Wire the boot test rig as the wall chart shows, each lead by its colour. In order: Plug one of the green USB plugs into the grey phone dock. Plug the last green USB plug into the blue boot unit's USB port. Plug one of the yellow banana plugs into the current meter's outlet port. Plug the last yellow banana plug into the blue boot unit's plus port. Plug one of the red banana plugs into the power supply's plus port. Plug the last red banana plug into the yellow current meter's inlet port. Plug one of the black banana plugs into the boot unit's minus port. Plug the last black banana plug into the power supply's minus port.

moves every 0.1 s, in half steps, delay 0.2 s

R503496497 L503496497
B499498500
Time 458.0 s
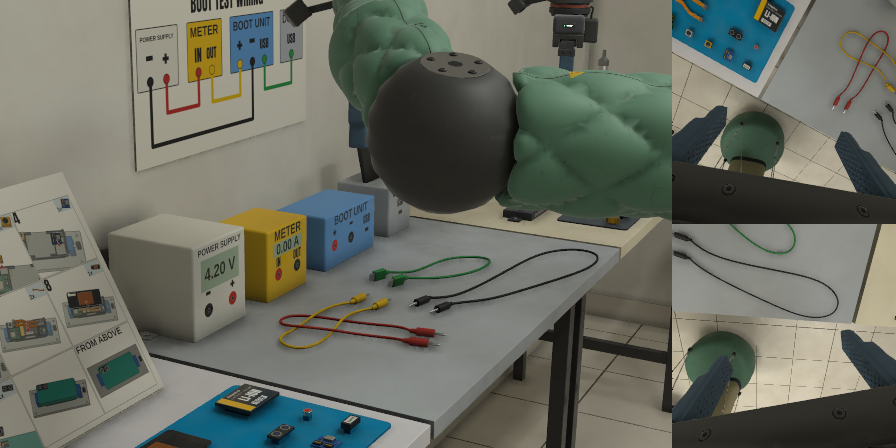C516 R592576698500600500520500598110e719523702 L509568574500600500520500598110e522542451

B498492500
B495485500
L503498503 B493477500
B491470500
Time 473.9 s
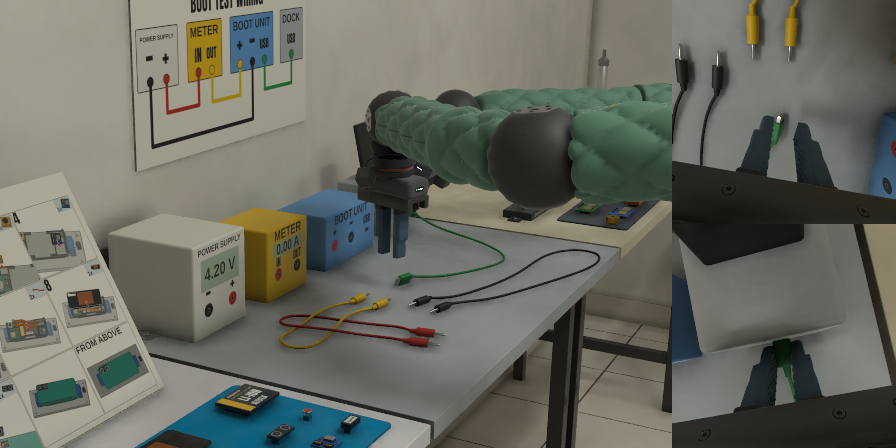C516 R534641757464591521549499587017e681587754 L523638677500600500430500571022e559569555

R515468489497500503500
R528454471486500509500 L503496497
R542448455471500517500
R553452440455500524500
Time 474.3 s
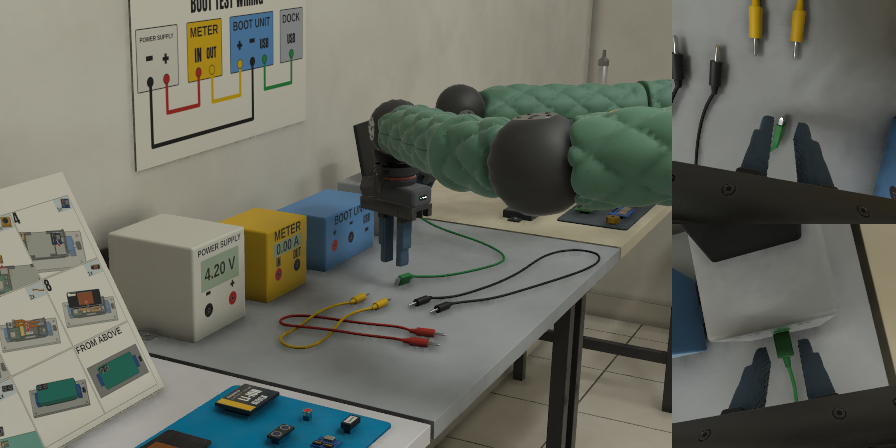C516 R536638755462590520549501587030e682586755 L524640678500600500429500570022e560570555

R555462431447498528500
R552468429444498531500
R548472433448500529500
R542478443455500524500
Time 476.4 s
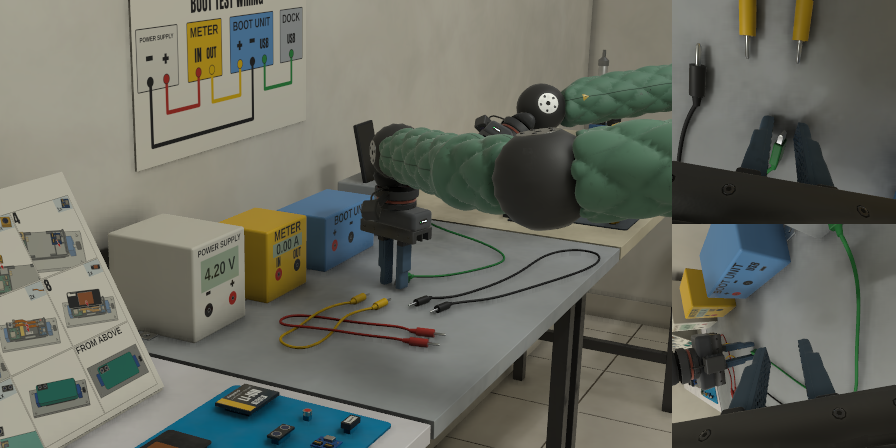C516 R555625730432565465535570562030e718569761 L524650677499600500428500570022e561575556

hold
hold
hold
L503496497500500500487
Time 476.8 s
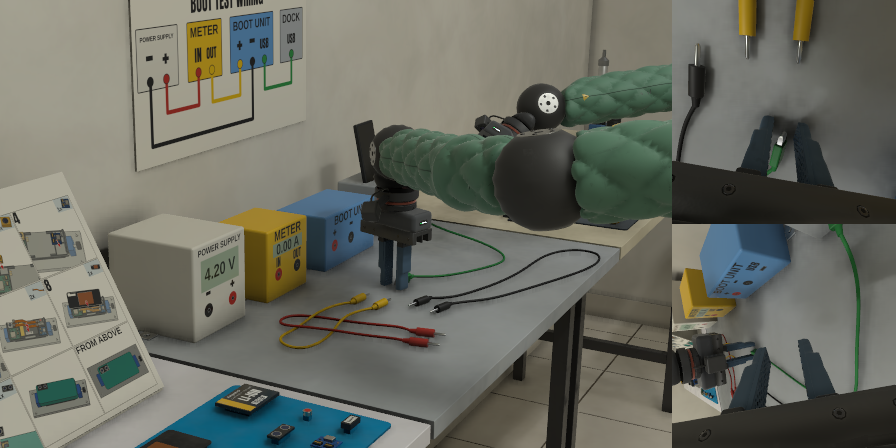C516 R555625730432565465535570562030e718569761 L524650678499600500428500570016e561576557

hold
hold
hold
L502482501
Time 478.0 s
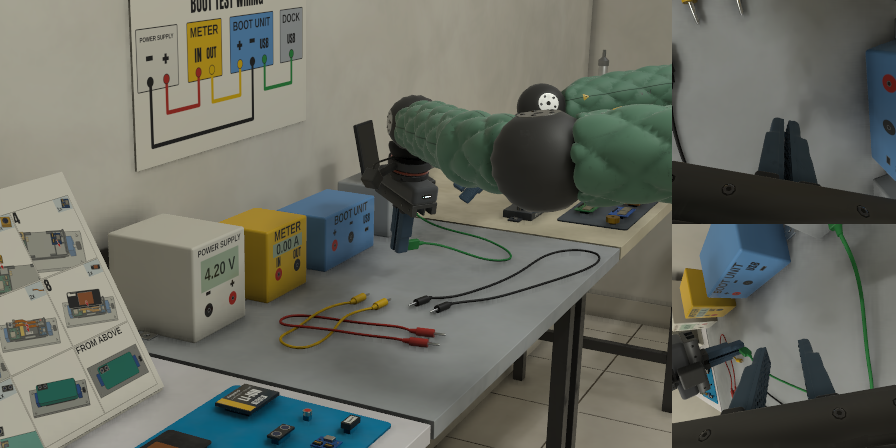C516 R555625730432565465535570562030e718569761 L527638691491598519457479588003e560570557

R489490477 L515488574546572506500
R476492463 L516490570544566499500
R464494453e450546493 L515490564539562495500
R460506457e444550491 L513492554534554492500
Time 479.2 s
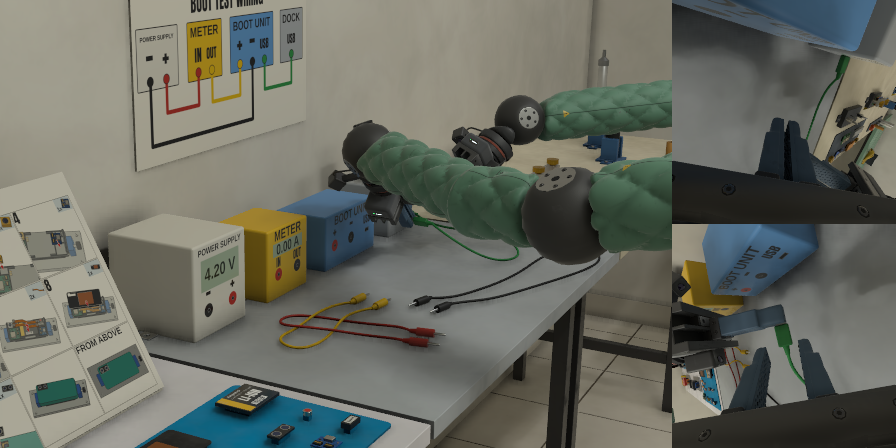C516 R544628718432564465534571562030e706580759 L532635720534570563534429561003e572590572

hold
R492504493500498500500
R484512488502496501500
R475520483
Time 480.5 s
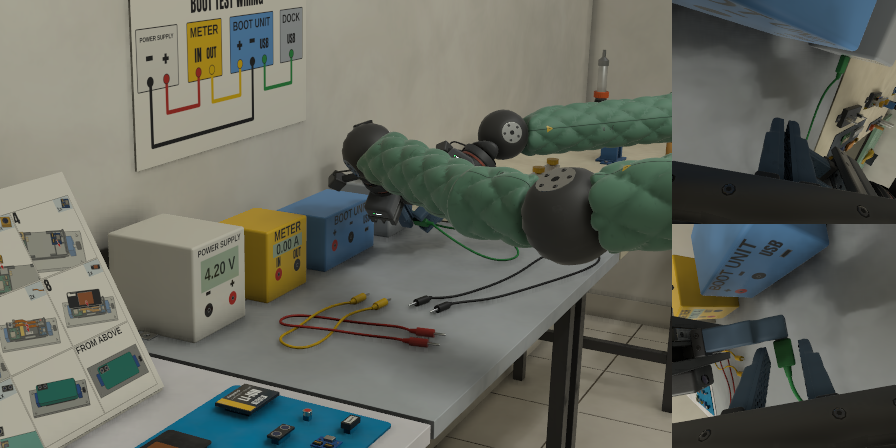C516 R537634715433564464532570564030e698588756 L532635720534570562534429562003e572590572

R503496497
hold
hold
hold
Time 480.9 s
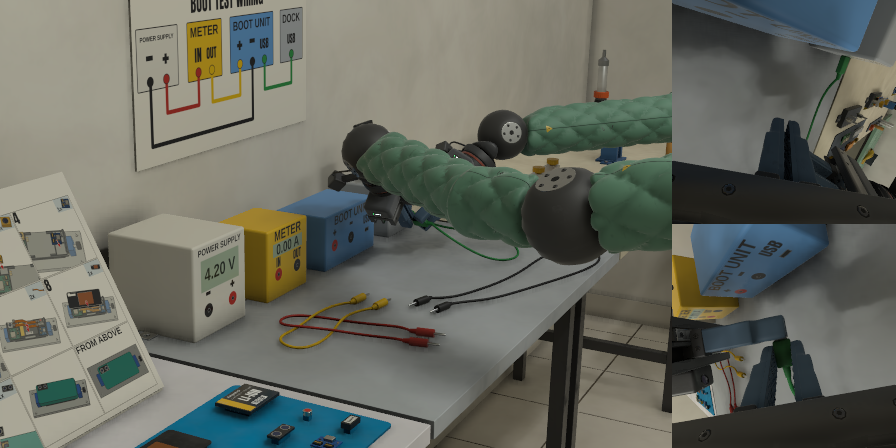C516 R537634715433564464533570564016e698588756 L532635720534570562534429562003e572590572

hold
L501496498500500500514
hold
hold
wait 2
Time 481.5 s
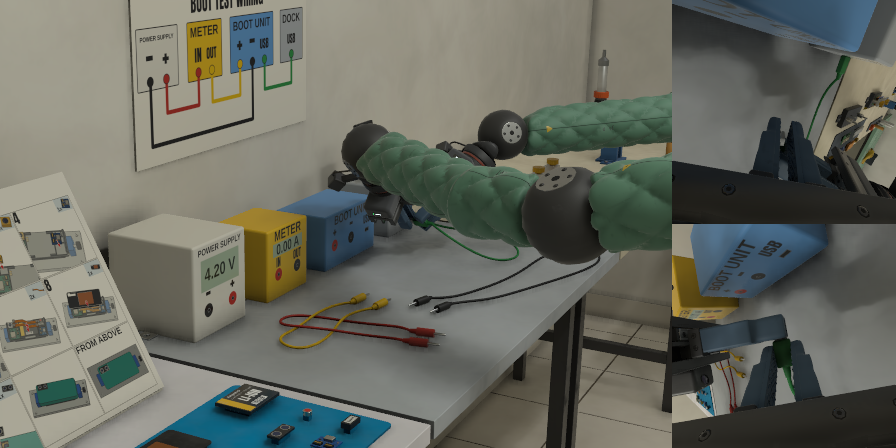C516 R537634715433564464533570564016e698588756 L532635720534570562534429562017e573590572

hold
L499490492
L496480483
L486472464496500502500
L475464441490500505500
R500496497504500498500 L466462414482500511507
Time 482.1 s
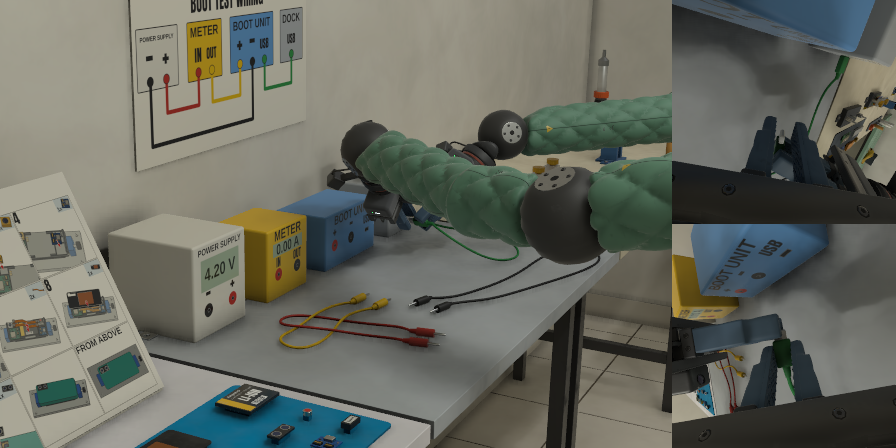C516 R537634715433564464532570564016e698588756 L532633719534570562534429562017e572590571

R497498500510500495500 L462468398473500516500
R490502505521500489500 L469472387466498523500e463452449
R482508511534502482500 L483474386459496531500
R474510514548502476500 L493476387457496537500
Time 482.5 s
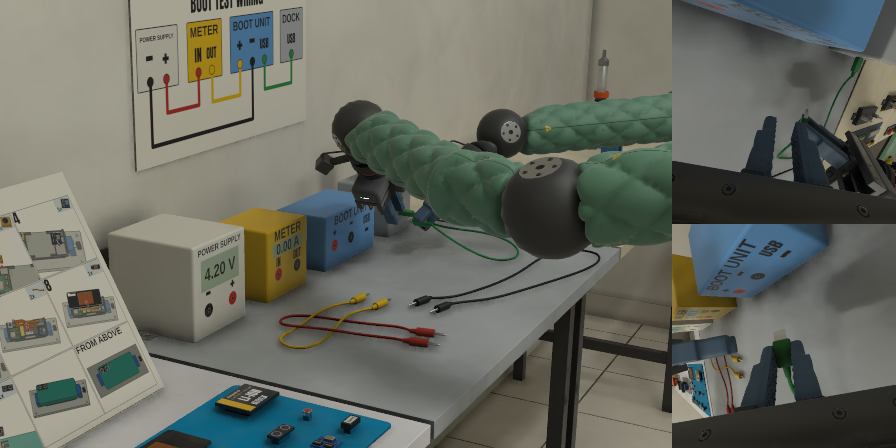C516 R536634715434567466534567566016e697588756 L525627702528580553538440570023e563583557

R473510516555502471500 L503474396459496538500
R471510517555504471500 L507478407463496536500
R471510517551504473500 L508480424469498532500
R471510517542504476500 L508484446476500524500
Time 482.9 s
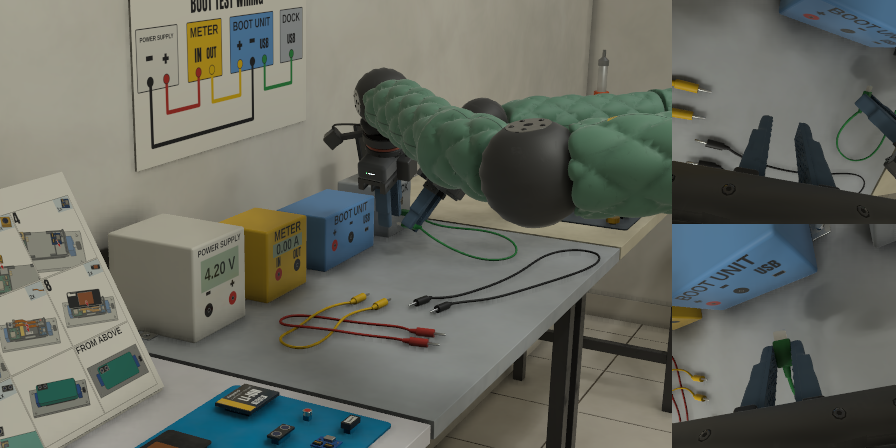C516 R531637718446584489543538582016e684589754 L522623679505596528547474584024e555568542

R470510519531502482500 L505488467484500515500
R470508516519502490500 L504492480491500508500
R477506511508500497500
R489502506
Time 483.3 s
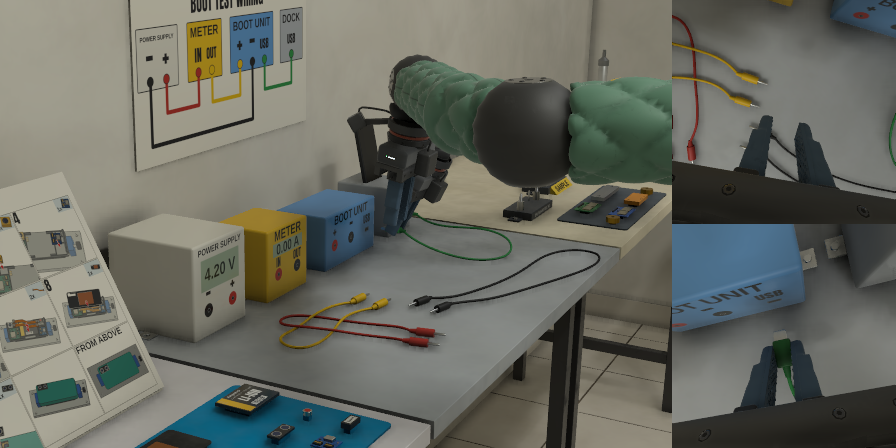C516 R525640723461591517548504588016e668591749 L523620667486598510548498587024e553557536

R497498500500500500500
R501496498
hold
hold
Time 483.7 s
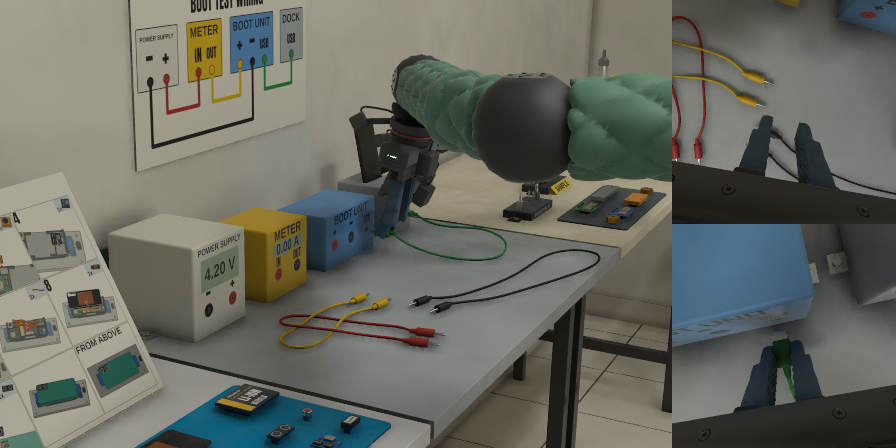C516 R521642724463591520548500588016e664591747 L523620666485598509548500588024e553556536

R500496500
R496496502501500498500
R493494505
R492494503503500500500
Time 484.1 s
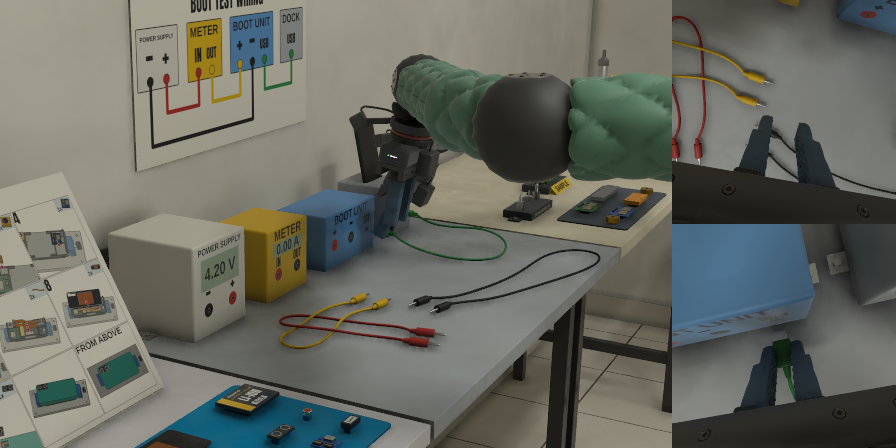C516 R521642725463591520548500587016e664591747 L523620666485598509548499588024e553556536

R492494503
R492496503
R492496503
R492496503
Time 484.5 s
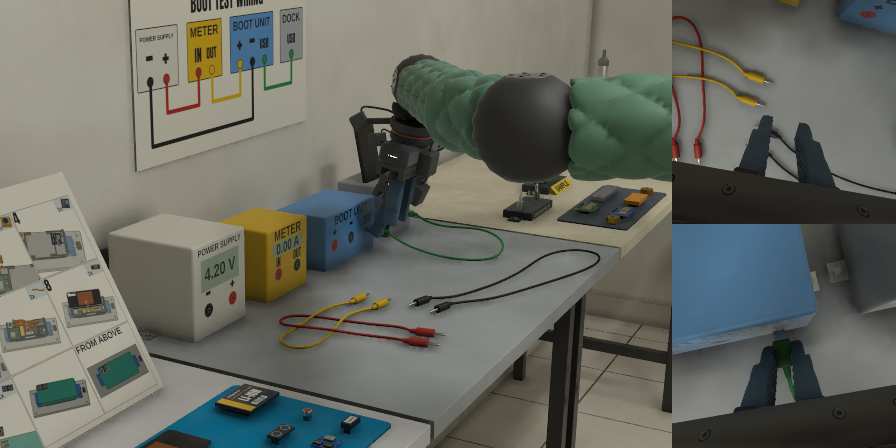C516 R519642726464591521548499587016e662591747 L523620666485599509548499588024e553556536

R490496505
R489496506
R488496508
R484496510
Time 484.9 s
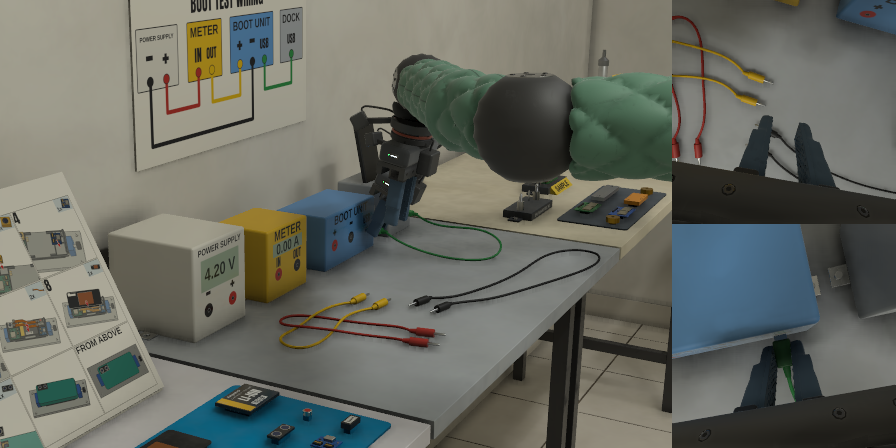C516 R518641727464591521548499588016e661591746 L523620666485598509548499588024e553556536

hold
R489496506
hold
hold
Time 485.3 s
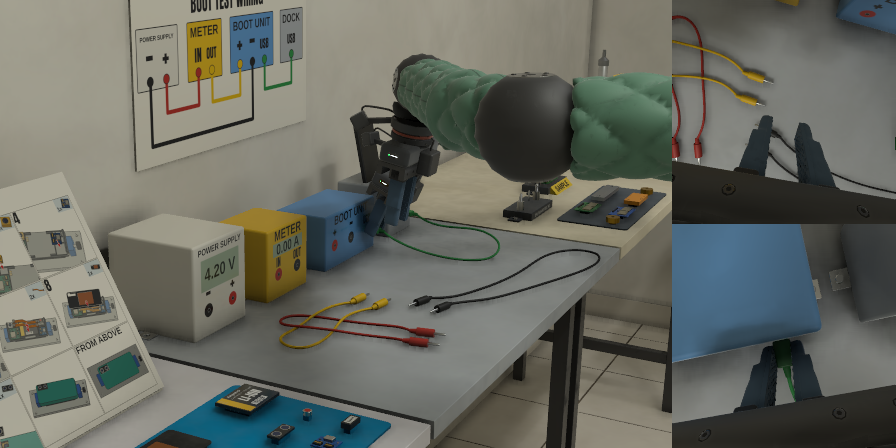C516 R517641727465591521548499588016e659592745 L523620666485598509548499587024e553557536

R495496503 L493496483
R500496500 L484494467
R501496498 L468490437
R503496497502500501514 L456488414
R503496497 L446486394
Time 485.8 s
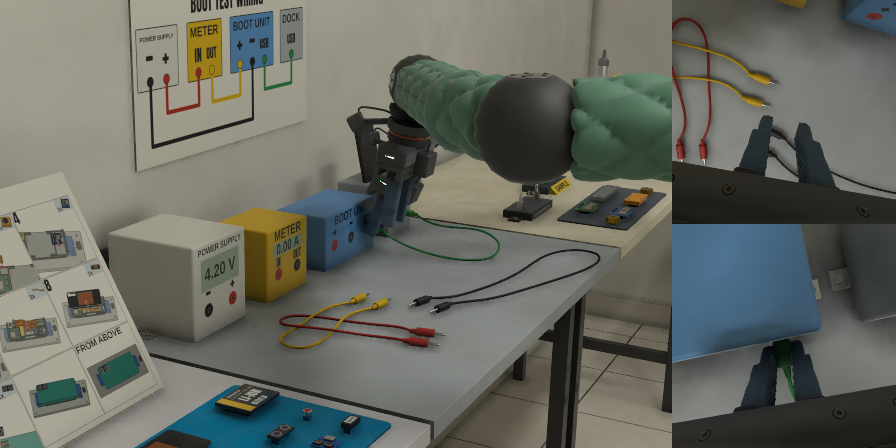C516 R517642727464591521548499588016e660591746 L521620663485599509548500588024e552556533

R504494495 L443486389
R508484494 L440486386
R512474492499504502500 L440486383
R513464477499514502500 L442488388
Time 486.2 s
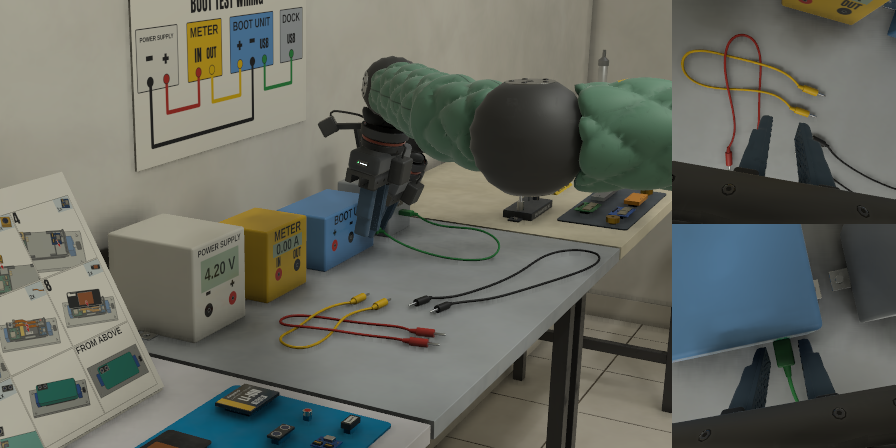C516 R517641727464591521548498587030e660591746 L510618643485598509548499588024e550555515

R510464455500530500496 L442488388
R498476426500552500500 L440488386
R488488407500572500500 L439488385
R483496398501582498500 L439488388
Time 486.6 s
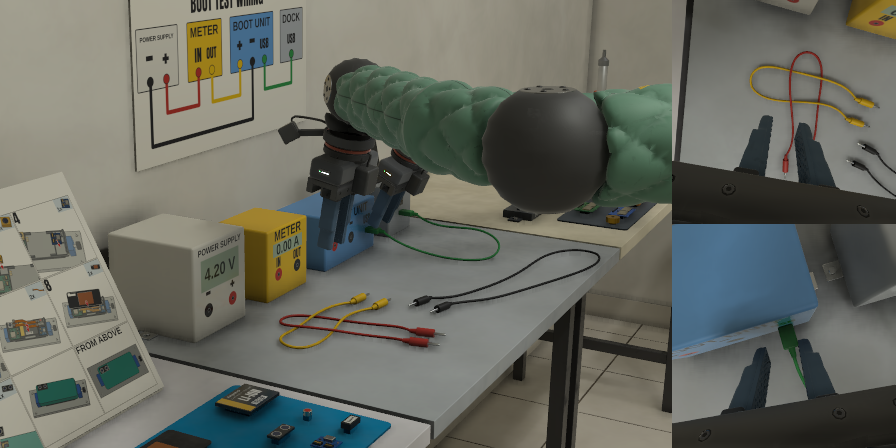C516 R519635722466591525558499581026e659590746 L497615619485598509548499587024e550554495

R485498393501588498500e380524416 L439488385
R485498396500588500500e382486423 L443488389
R485496396502586501500e380454427 L443486389
R485496393502588501500e383442424 L440484386
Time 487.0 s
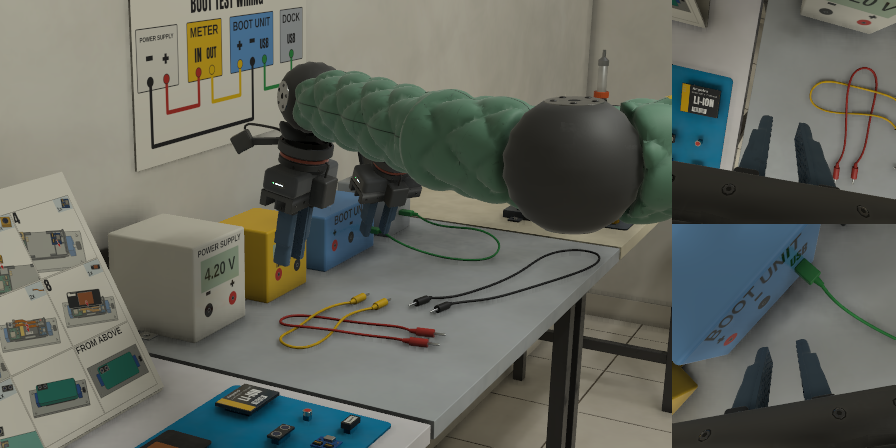C516 R516635701486591539593499536026e639596733 L483614594485599509548499587024e553553478

R485496396500586500500e396446422 L442486388
R484500400500578500500e406450420 L442486390
R485506405500568500500e418456423 L445488396
R491512423500546503500e439470439 L456490416
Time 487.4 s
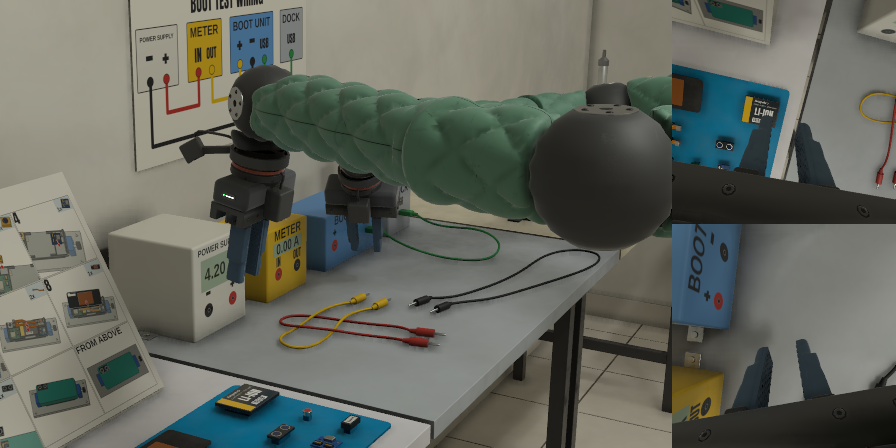C516 R512635680512591541596499474026e617585719 L470611571485598509549499587024e556553465

R495516442500524503500e457484452 L468490437
R499516465e468486464 L477490456
R500510479e478492473 L487492473
Re486504480 L496496489
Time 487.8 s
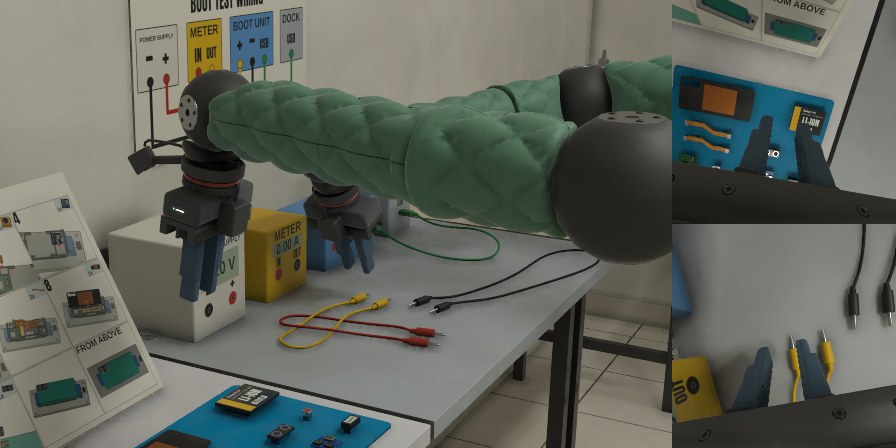C516 R510638662525590535581500441026e605577709 L460610552486599509549499587024e559552457

L500496497
hold
hold
hold
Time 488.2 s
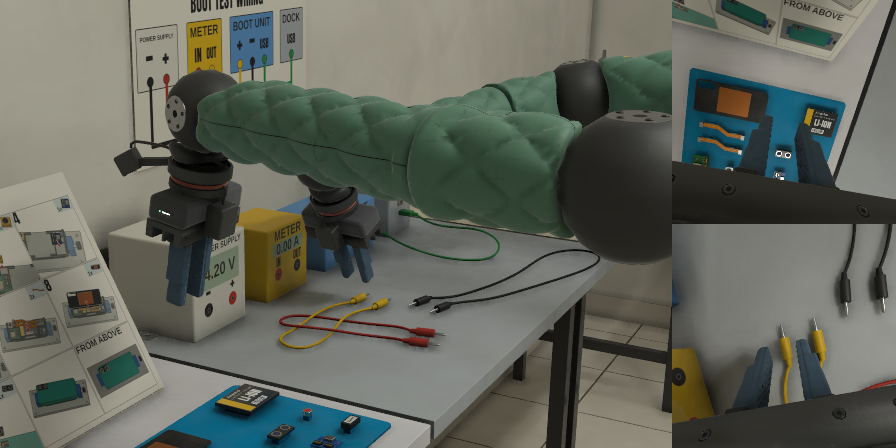C516 R509640659525590534581500441026e604575707 L458610548485598509548499588024e560552456

hold
L505496504
R503498503 L503496505
L503496505
L502496504
hold
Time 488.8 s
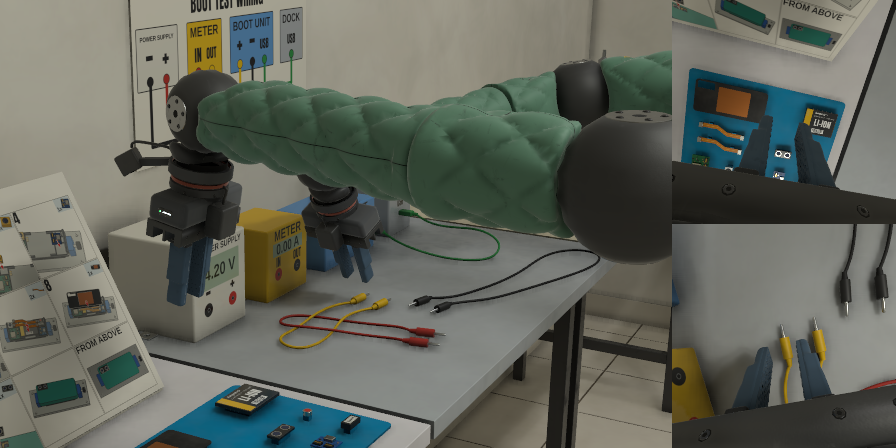C516 R509640659525591534581500441026e604575707 L458610548485598509548499588024e560552456

hold
R503508503e488502484
R505520504e489500485
R505532504e486498482
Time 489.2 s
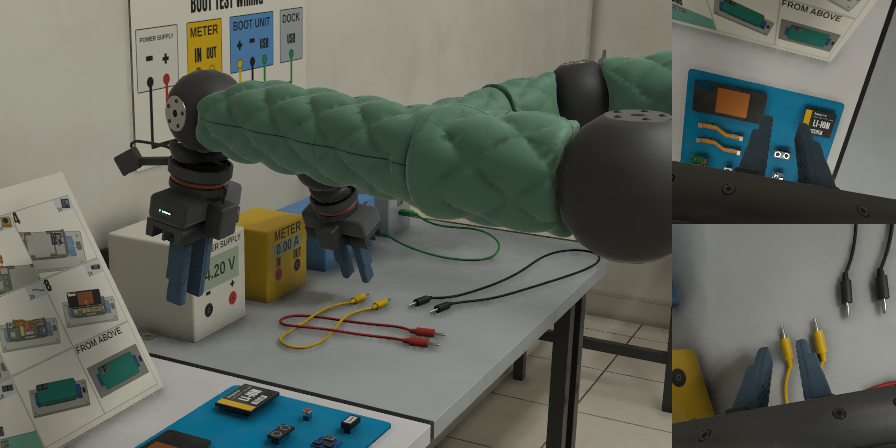C516 R509640660525591534581500441026e604575707 L458610549485598509548499588024e560552457

R503538503498500499500e484504478
R503530503e489514479
R503518500
hold
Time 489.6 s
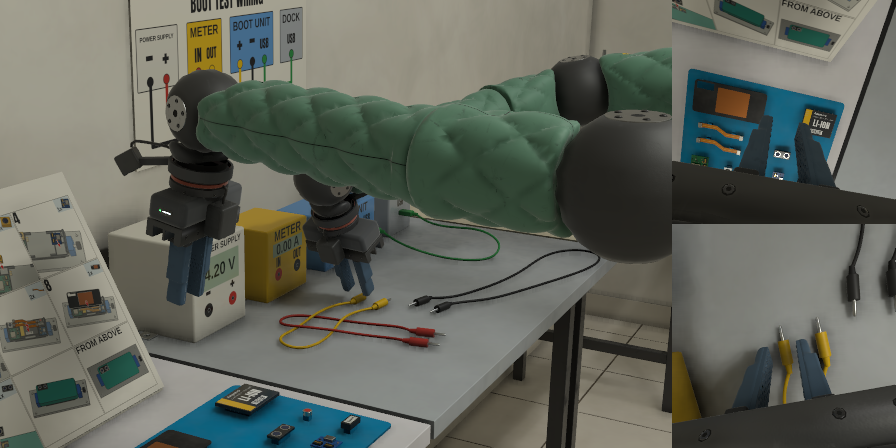C516 R510646660525590534581500441026e603573707 L458610549485598509548499588024e560552457

hold
R502496501499500502474
hold
hold
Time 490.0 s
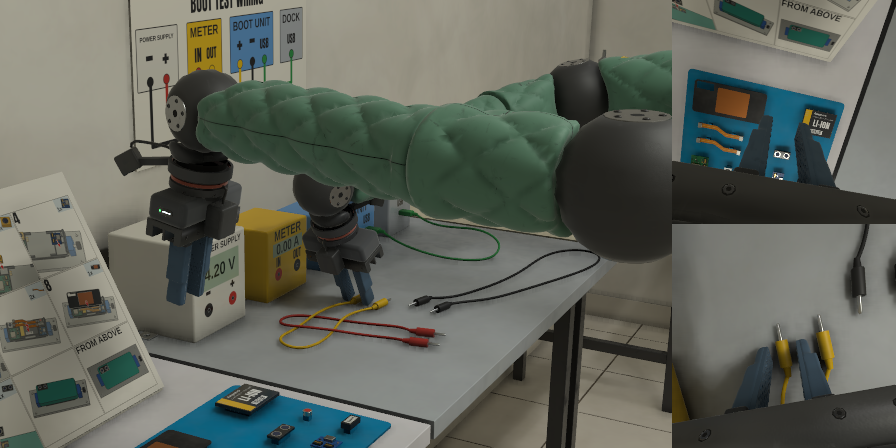C516 R510649660526591534581499441026e603574706 L458610549485598509548499588024e560552457

hold
hold
hold
hold
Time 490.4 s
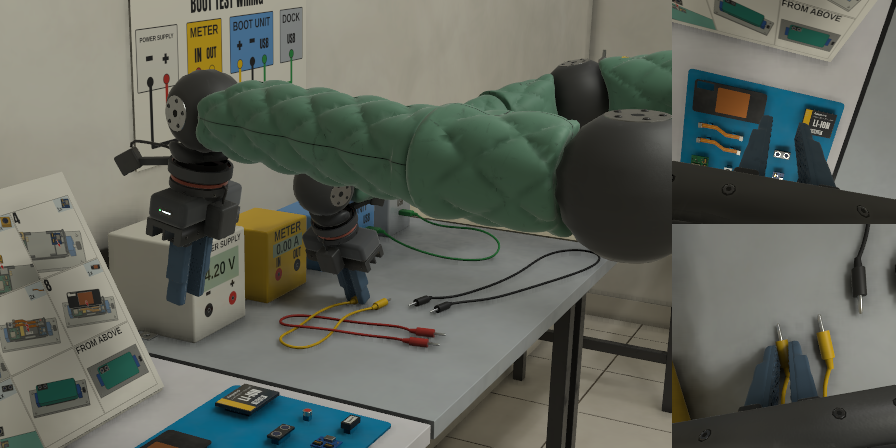C516 R510649660525591533581499441011e603574706 L458610549485598509548499588024e560552457

hold
R500484503
R498470506500498500500
R493462508500488500500
R492462509500474500500
R489470509500452500500
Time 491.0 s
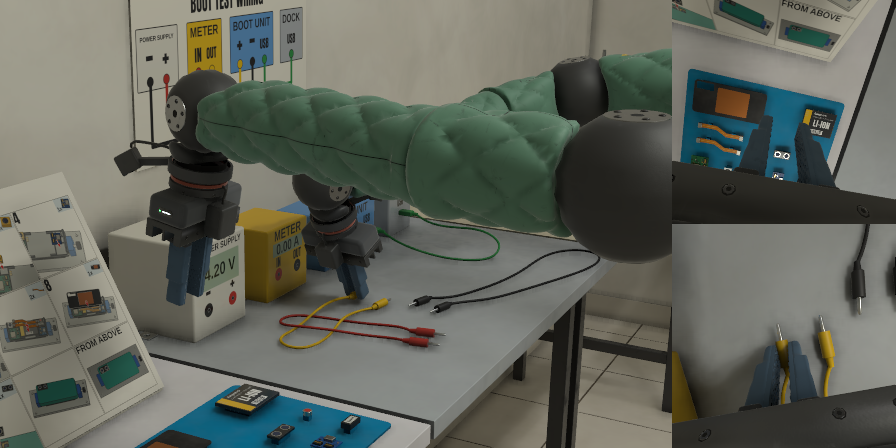C516 R509646661525591534581499442011e603573707 L458610549485598509548499588024e560552457

R488482511500432500500
R489492512500418500500
R488494514500412500500
R488496511499410502500
